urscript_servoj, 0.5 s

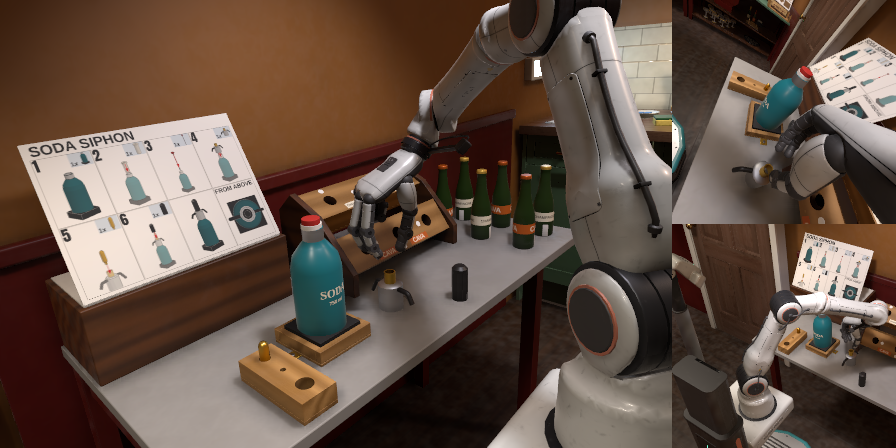R joints 35 23 95 13 87 -139, 556 -191 901, 0 1 -100, 46 89 1, 34, tips 22 39 177, 34 94 178, 9 94 178, -14 57 94, -30 55 84. Torso joints 412. Base. Camera -41 544 1278, 67 -67 -32, -72 -69 -8
servoj([0.6161, 0.3929, 1.6506, 0.2319, 1.5262, -2.4199])
rq_move(191)
set_thumb([0.022, 0.039, 0.177])
set_index([0.034, 0.094, 0.178])
set_middle([0.009, 0.094, 0.178])
set_ring([-0.014, 0.057, 0.094])
set_little([-0.030, 0.055, 0.084])
set_torso([0.412])
set_base([0.000, 0.000, 0.0000])

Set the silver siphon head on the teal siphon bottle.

servoj([0.6161, 0.4023, 1.6645, 0.2457, 1.4954, -2.4253])
set_middle([0.009, 0.095, 0.178])
set_ring([-0.014, 0.058, 0.094])
